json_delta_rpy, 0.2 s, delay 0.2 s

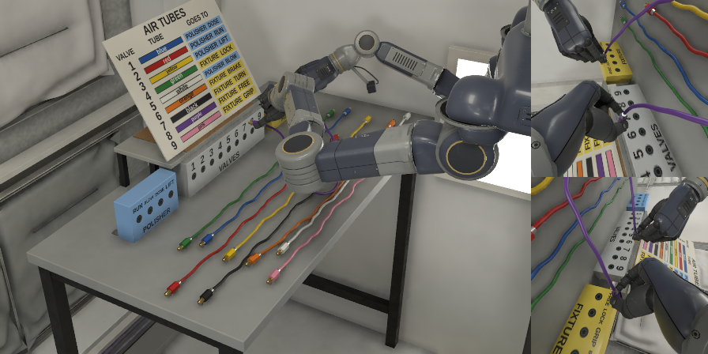R 666 -249 108, 76 -10 -65, 13 99 0, 1, tips 16 36 124, 16 60 125, 7 45 62, -10 43 55, -22 42 51. L 667 -67 109, 69 11 -72, -14 99 2, 1, tips 15 -36 124, 16 -58 125, 7 -45 62, -10 -43 55, -22 -42 50. Base. Camera -170 1330 933, 44 -74 -52, -87 -50 -1

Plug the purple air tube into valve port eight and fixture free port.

{"right": {"position": {"x": 4.0, "y": -0.4, "z": -18.8}, "rotation": {"roll": 0.1, "pitch": 0.1, "yaw": 2.4}, "grip": 0.00}, "left": {"position": {"x": 4.4, "y": -15.6, "z": -18.8}, "rotation": {"roll": 0.0, "pitch": -1.5, "yaw": -2.1}, "grip": 0.00}}
